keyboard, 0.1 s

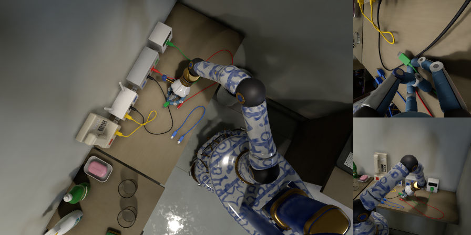R -41 1343 228, -49 74 -46, 55 67 51, 14, tips 0 29 102, 8 1 144, -8 1 144. Base. Camera 1360, -1 99 11, 100 1 0

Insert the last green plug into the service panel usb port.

> r11 w2 i1 e2 x4
